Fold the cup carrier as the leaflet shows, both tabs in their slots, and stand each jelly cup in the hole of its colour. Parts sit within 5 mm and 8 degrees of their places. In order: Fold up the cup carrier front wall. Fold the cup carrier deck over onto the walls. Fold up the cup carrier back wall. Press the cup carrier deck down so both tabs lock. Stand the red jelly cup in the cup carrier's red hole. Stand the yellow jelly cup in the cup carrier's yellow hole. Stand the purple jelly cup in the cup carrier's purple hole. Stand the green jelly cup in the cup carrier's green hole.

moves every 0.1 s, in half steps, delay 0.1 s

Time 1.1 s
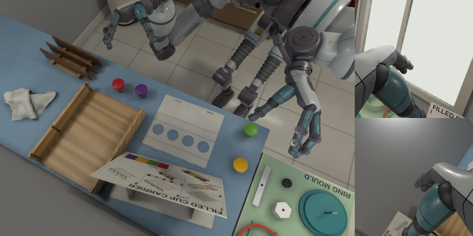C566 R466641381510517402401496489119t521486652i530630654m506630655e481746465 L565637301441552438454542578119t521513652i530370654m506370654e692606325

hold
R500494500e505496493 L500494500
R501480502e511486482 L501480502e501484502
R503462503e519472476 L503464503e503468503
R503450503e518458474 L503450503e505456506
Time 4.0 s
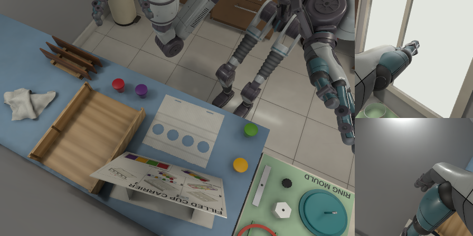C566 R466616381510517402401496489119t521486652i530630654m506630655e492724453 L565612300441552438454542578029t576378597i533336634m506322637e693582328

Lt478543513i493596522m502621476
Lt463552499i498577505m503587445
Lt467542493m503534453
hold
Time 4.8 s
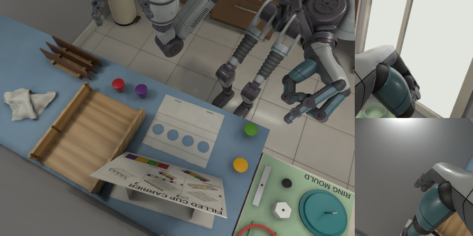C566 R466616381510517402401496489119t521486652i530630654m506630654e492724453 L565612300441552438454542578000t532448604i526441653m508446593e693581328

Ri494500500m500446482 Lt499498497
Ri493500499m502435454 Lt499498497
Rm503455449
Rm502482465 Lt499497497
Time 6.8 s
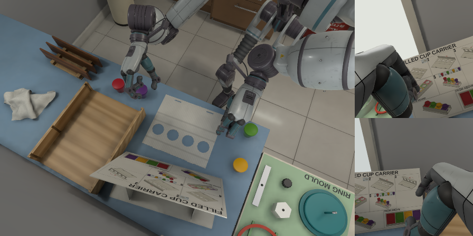C566 R477678345529582450446471421030t524523636i524593636m508554593e484724474 L535680317462586466528546584000t529447601i526441653m508446593e648582315

R527618421535456538500t500504499i500497500m500500498 L429612540482554489500e417548474
R526612425536458535500t500501498i500499499m500501500 L433602539479552491500e434576467
R524600432533460532500t500500501i500498499m500500501 L442588537479548494500e477610454
R525590437533462529500t501504500i501495498m500500498 L449578530479544497500e499628453
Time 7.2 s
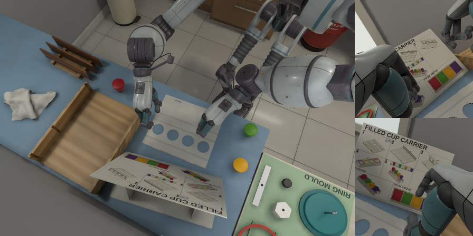C566 R482701332517596479477483404028t523524635i525591635m508555593e480717464 L521701325459585468559552562000t529447601i526441653m508446593e634597309

R526584441531466526500t501500498i500501499m500500501 L457572526477540501500e507628459
R524580445526470525500i500502500m500500501 L457570524479536503500e507622468
R520584449523474520500 L459572522481532503500e508622475
R516572454515482514500e507486465 L465562517487522503500e500598484
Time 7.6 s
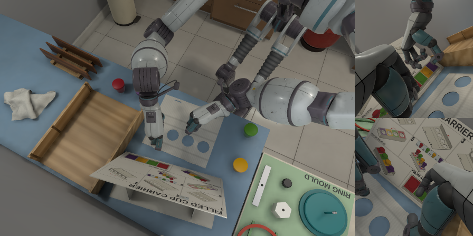C566 R486718322503600501501501400028t524525633i525591635m508555593e480710451 L512716331452581467572558538000t529447601i526441653m508446593e633620302

R514562464508492506500e521506469 L477552510
R507536478 L487530503
R505518490 L493512501
hold
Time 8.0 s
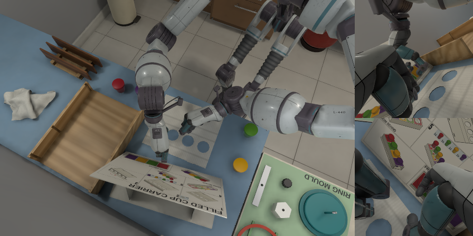C566 R487727317500600505504505400028t524525633i525591635m508555593e483711446 L508723332449580468573560533000t529447601i526441653m508446593e630629302

L500498500
hold
hold
L500504500
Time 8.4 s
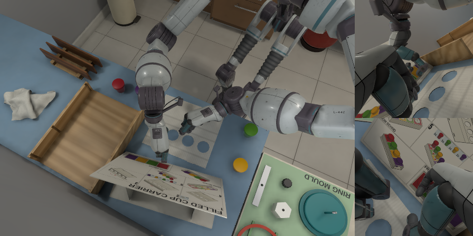C566 R487727317500600504504504400028t524524633i525591635m508555593e483711446 L508723332449580468573560533000t529447601i526441653m508446593e631629302

R500510503 L498522504
R501522504 L498542507
R501536504 L498554510
R501540504 L498554510
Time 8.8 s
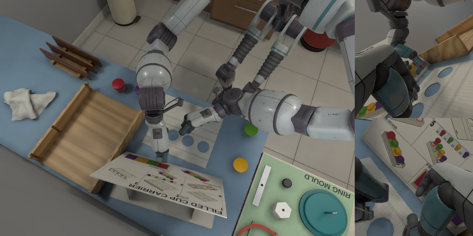C566 R487731317500600504504504400028t524524633i525591635m508555593e484713448 L508730333449580468573560533000t529447601i526441653m508446593e628635301

R502538506 L498546507
R502530506 L498538501
L500532500
R500508500 L502540499i500498501
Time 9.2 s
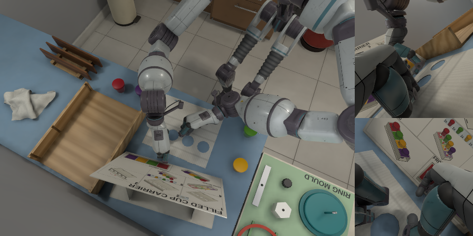C566 R488736318499600504504504400028t524524633i525591635m508555593e485716450 L508736334448579467572561533000t529447601i526440654m508446593e626640302

L500540497500500497500i500499501
Li500501500
hold
Li501508498
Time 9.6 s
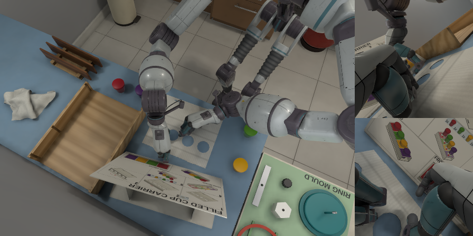C566 R488736319499600504504504400028t524524633i525591635m508555593e485716450 L508736335447578467572562533000t529445600i525434655m508446593e626642302

hold
Li501507498
Li501508497
R493508495 Li502509497
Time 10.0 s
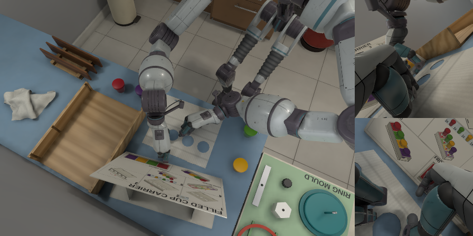C566 R488736319499600504504504400028t524524633i525591635m508555593e485716450 L508736335447578467571562533000t529445600i525436655m508446593e626641302

R492508494 Li501508497
R492508494 Li502512496
R495506494 Li502513495
L495536494i502514495
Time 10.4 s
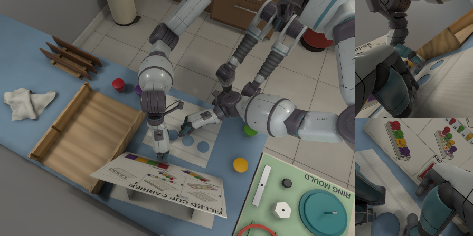C566 R488737318499600504504504400028t524524633i525591635m508555593e485716450 L508736335447578467571562533000t529445600i525436655m508446593e626642302

Li502510497
Li501509497
R497510497 L496534495i502511496
R497518497 L495528494i502513496
R496524495
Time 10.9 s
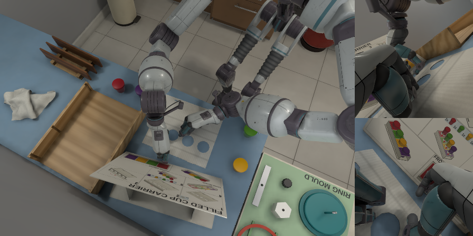C566 R488738318499600504504504400028t524524633i525591635m508555593e486716450 L508736335447578467571562533000t529445600i525437655m508446593e626641302

R495522497 L496528495i502514495e486500502
R497516497
hold
Ri500501501 Li502512495
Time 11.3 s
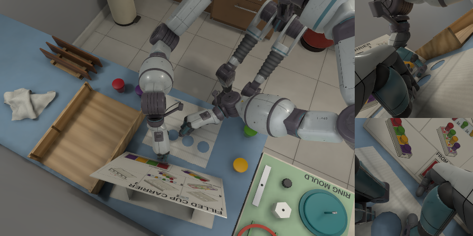C566 R488740318500600504504504400028t524524633i525591634m508555593e486717450 L508736334448579467572562533000t529445600i526439654m508446593e625640302

hold
Ri499502502 Li502513495
R497512500
R498508501 L498530494
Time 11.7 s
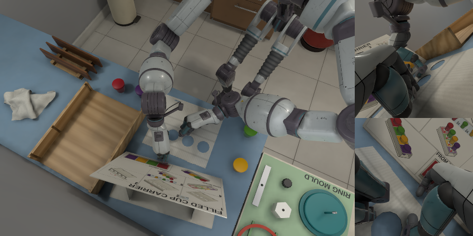C566 R488740318500600503504503400028t524524633i525591634m508555593e486717450 L508736334448579467572562533000t529445600i526439654m508446593e625640302

R501506507i499503502 Li503514495
R505506515 L498530494
R504506517
R502500511i500500501
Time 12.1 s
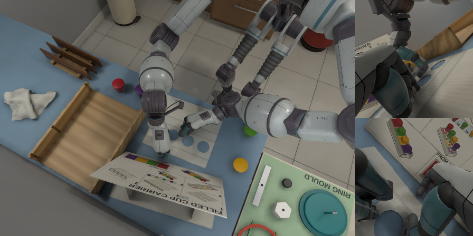C566 R489739320500600503504503400029t524524633i524594635m508555593e486718453 L508736334448579467572562533000t529445600i528440654m508446593e626640302

R496494498i500499501
R490496479i500497500 Li500513494
R485502468i500497499
R488512476
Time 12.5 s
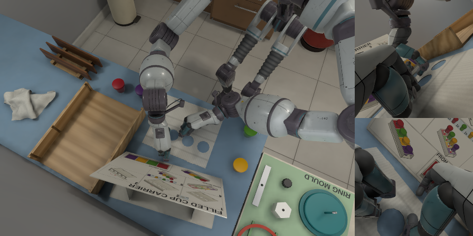C566 R488738319500600504504504400029t525524633i524593636m508555593e486716450 L507736334447579467572562533000t529445600i527440654m508446593e625640302

R495518494i500499499 Li503515494
R505516515
R510508523 Li500515494
R506502519 Li495513494
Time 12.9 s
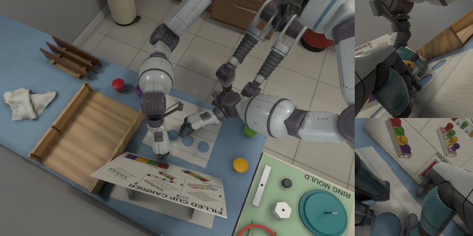C566 R488739318500600504504504400028t524524633i525592635m508555593e486717450 L508735333447578467571562533000t529445600i533441654m508446593e626640302

R499496508
R497490503 Li502513495
R498484504 Li501512495
R502478509 Lt501499500
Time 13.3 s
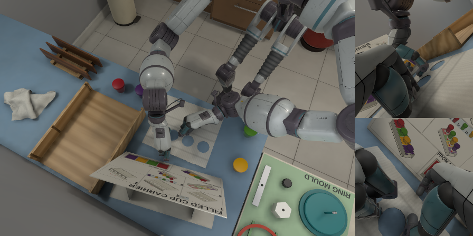C566 R489738321499600504504504400030t524524633i524595636m508555593e485717453 L507736334447579467572561533000t529446600i526441653m508446593e625640302

R505476515i501495498
R508478519 Li502513495
R508484522i502491496 Li502512495
R507492515500500500500i502489496 Li501511496
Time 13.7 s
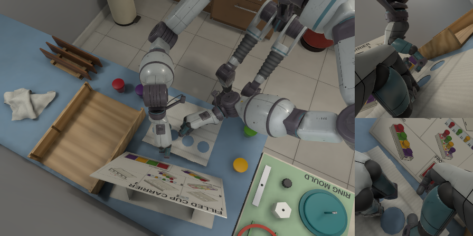C566 R490733324499600504503504400032t525524633i523599637m508555593e484717455 L507736334448579468572561533000t530446600i526441653m508446593e625640302

Ri502488496 Li502512495
R501506504i502488497
R500508503 Li502513495
Ri502490498
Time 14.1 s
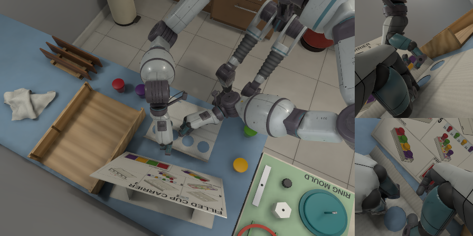C566 R491732326499600504503504400029t524524633i524593634m508555593e484717455 L507736334447579467572561533000t530445600i526440654m508446593e625640302

hold
Ri501493499
hold
Ri500496500
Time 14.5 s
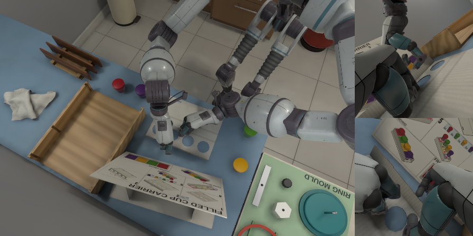C566 R491732326499600504503504400027t524524633i525589633m508555593e484717455 L507736334448579467572561533000t530446600i526440654m508446593e625640302

R498508504
R502508514i500497501 Li502513495
R507510526i500497501
R509516532i500497501
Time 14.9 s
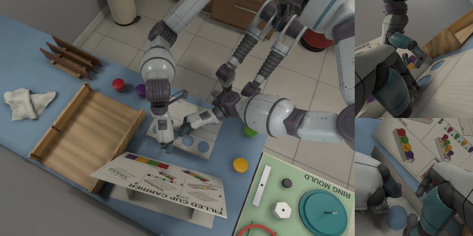C566 R492732328499600504503504400027t524524633i525590635m508555593e484718457 L507736334448579468572561533000t530446600i526440654m508446593e625640302

R509522529i500497500 Li502513495
R510526523i500498500
R507530520 Li502514494
R505530515
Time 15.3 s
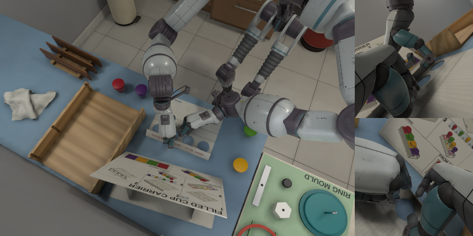C566 R494735333499600503503503400027t524524633i525590635m508555593e484721463 L507736334448579467572561533000t530446600i526440654m508446593e625640302

R501526507i500499500 L499528493
R500518503 L495520491
Ri500500501 L491510489
Ri500501500 L488500489i503514494
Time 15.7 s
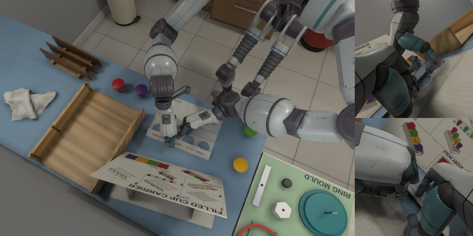C566 R494737334499600504503504400027t524524633i525590635m508555593e484722464 L506735334448579468572561533000t530445600i526443652m508446593e625639302

L489490493499502496500i502512495
L499480511495508497500
Ri500502501 L512474535487514498500i498505497
Ri499503502 L528480566482518497500i497500500e513502497
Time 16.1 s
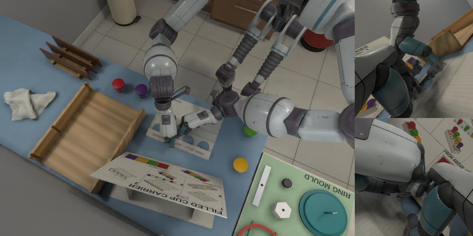C566 R494738334499600504504504400027t524524633i525589634m508555593e484722464 L506732336448579467575561527000t530447600i528448651m508446593e625636302

Ri499503502e495496504 L537490589480522496500i499496502e511522498
R500506500i499503502 L543502603480524496500i499496502
Ri499503502 L542500604479524497500i499497501
Ri499503501 L543504605480524496500i499498501e486528502
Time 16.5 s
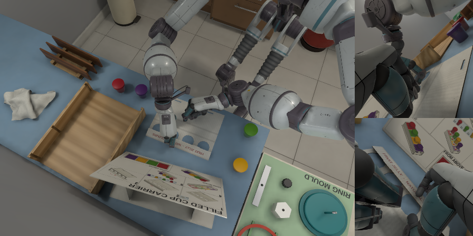C566 R494737334499600504504504400028t524524633i525590635m508555593e484721465 L514730355445575464579561506000t530446600i526441653m508446593e625639302

Ri499504501 L542504601480524496500e491538502
L536510585483520496500e489538502
L526514564487516498500i500501500e480526504
L513512534i500500501
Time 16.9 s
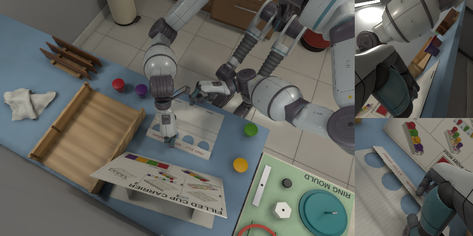C566 R494737334499600504503504400029t524524633i524592635m508555593e484721465 L521731372442572463580558488000t530445600i526440654m508446593e622646302

hold
L500502500500502500500i500501500
Li500500501
hold
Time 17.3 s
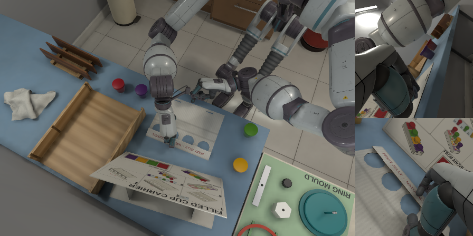C566 R494737334499600504504504400029t524524633i524593635m508555593e484721465 L522732374441572463580558486000t530445600i526440654m508446593e621647303

Ri500501501
hold
Ri500501502
L499502498
hold
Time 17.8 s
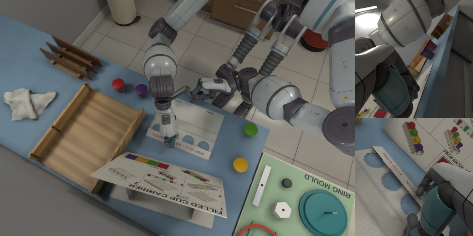C566 R494737334499600504503504400028t525524633i525592636m508555593e484721465 L522732374441572464580558486000t530446600i526440654m508446593e621647303

Ri499501501
L500502500
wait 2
L500506500
L500516500
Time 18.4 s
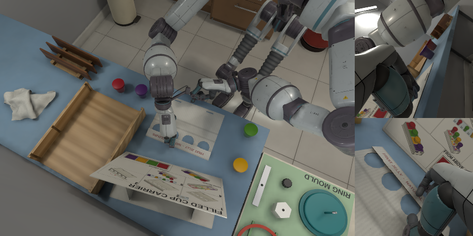C566 R494737334499600504504504400028t525524633i524592636m508555593e484721465 L522732374441572464580558486000t530446600i526440654m508446593e621647303

R496506495i499500500 L500524500
R490504485 L500528497
R483502477i500501500 L500528497
R481504472 L500528497
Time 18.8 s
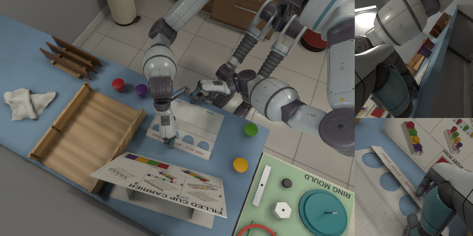C566 R493737332499600504504504400028t525524633i525592635m508555593e484720462 L522736374440571464579559485000t530446600i526439654m508446593e621650303

R481510472 L497530497
R481516472 L496528495i501504499
R483516480i500499500 Li501506498
R487516490 Li501507498
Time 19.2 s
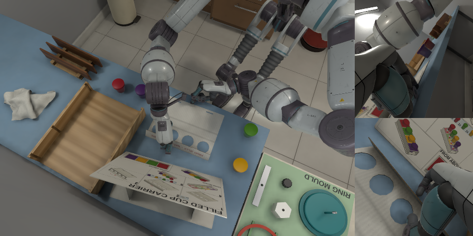C566 R490739327499600505504505400029t525524633i524593635m508555593e484719458 L523736374439571464579560486000t530445600i525435655m508446593e621652303

R494512502
R499508511
R502508514 Li502509497
R503508516 Li502510497
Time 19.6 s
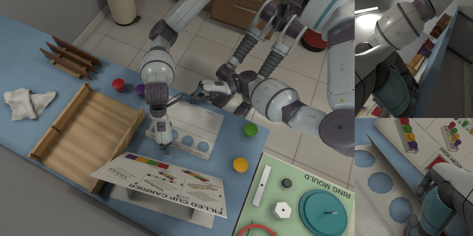C566 R490739329499600504504504400028t525524633i525592635m508555593e484720460 L523736374439571464579560485000t530445600i525435655m508446593e621652303

R502508511m500499499 Li502511497
hold
Li502512496
Li502511496
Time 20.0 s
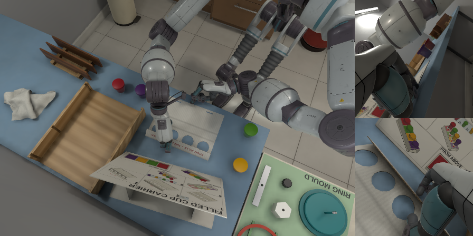C566 R490739330499600504503504400029t525524633i524593635m508554593e484720461 L523736374439570464578560485000t530445600i525435655m508446593e621652303

Ri500498500 Li502512496
R497506503i500497500 Li502513496
R497498503
R494488502 Li503516494
R494480502i501496499
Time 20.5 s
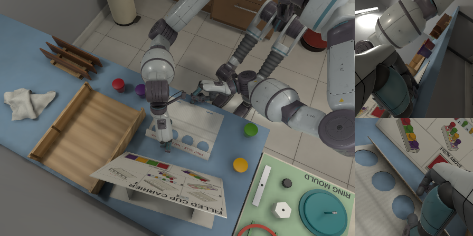C566 R490738330499600504503504400029t525524633i524593636m508554592e484720461 L522736374439571464579560485000t530445600i525437654m508446593e621652303

R497474503498500501500
R501472507494500502500m501500501 Li502513495
R503470510490500503500 Li502513495
R503470513487500503500
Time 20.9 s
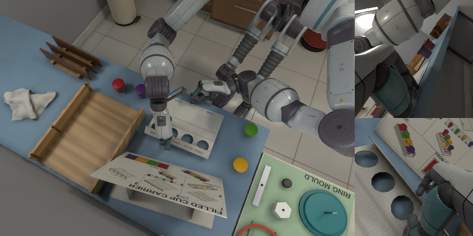C566 R490733331498600502503502400029t525524633i524593636m509554593e483719461 L522736374439571464579560485000t530446600i525438654m508446593e621652303

R506470516485500505500i501495498 Li502514495
R508470522482498507500i501494498
R511470525479500510500i501493498m499500500 Li503515494
R513472531477508510500i501492498 Li503516494
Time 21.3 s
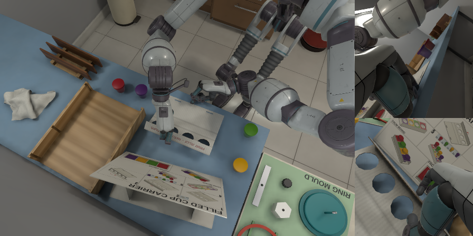C566 R491725334493599488503489401030t525524633i524595636m509554593e482721470 L522736374439571464578560485000t530446600i525438654m508446593e621652303

R517472535474514507500 Li503517493
R521476540474518504500i501491498 Li503518492
R521478543474518504500 Li504519492
R521482546479516503500i501492498
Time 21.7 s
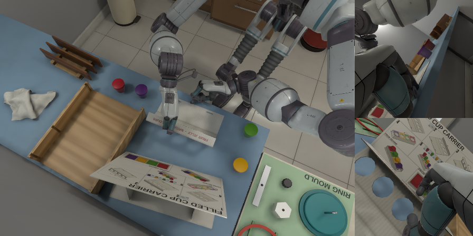C566 R495718341487595472493471405029t525524633i524593635m508554593e487728481 L522736375439570464578561485000t530445600i525437655m508446593e621652303

R520486548481514503500
R520490548486510502500i501492498
R520496551489506502500e517518559
R517500551e510510557 Li504520492
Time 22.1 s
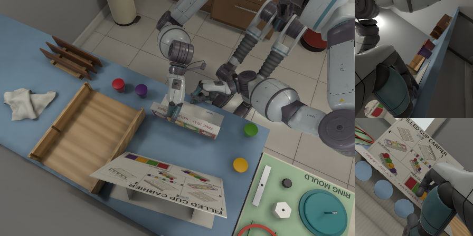C566 R500715350483591462486460410026t524524633i525588634m508554593e492733492 L522736375439570464578561485000t530445600i525437655m508446593e621652303

R517506551497502503500i501498499e508506556
R519512550i500499500 Li504522491
R519522547502498496500i500500501 Li504522491
R514530541510490481500i500501500
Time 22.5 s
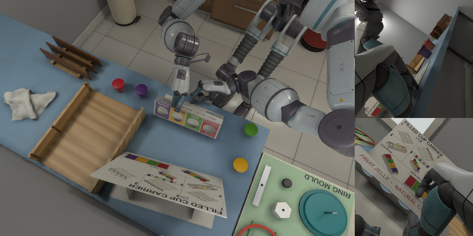C566 R504716360482590461486458410026t524524633i525588634m508554593e494734503 L522736374439570464578560485000t530446600i526439654m508446593e621652303

R506538534520484467500i500501500 Li504520491
R500540524519482457500i500501500
R497540515516482454500 Li504520491
R494534505514484451500i499500500 Li504522490
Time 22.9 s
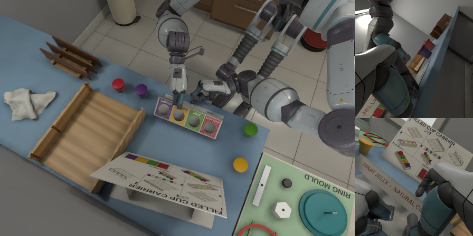C566 R506724367510595471488472405027t524524633i525591635m508554593e489730510 L522736375439570464578560485000t530445600i525438654m508446593e621652303

R490524495511486451500
R487516485506492452500i500501500
R486510480502496456500 Li504523490
R490506477500498460500
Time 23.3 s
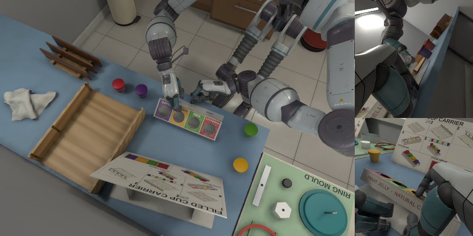C566 R506727365541588477487481403028t524524633i525591635m508554593e488729509 L522736375439570464578560485000t530445600i526439654m508446593e621652303

R495504475498498467500 Li504523489
R495506475 Li504522490
R494512481 L500530494i504522489
R495510488 Li504523489
